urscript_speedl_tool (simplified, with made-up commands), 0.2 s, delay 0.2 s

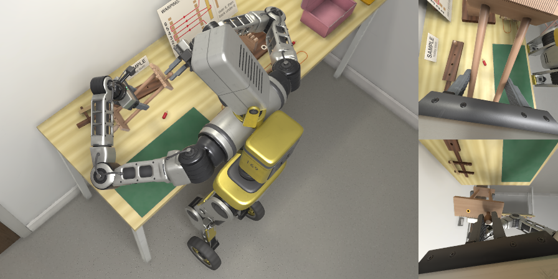R -58 1232 886, -69 57 -45, 67 28 -68, 17. L -169 1330 843, 49 82 30, 54 -1 -84, 72. Base. Camera 1557, 6 89 46, 100 -6 0

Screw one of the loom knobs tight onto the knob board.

right: speedl(in_tool([0.000, 0.000, 0.000, 0.03, 0.01, -0.01]), a=5)
right: rq_move(184)
left: speedl(in_tool([0.000, 0.000, 0.000, 0.00, 0.00, 0.00]), a=5)
left: rq_move(106)
set_base([0.000, 0.000, 0.00])
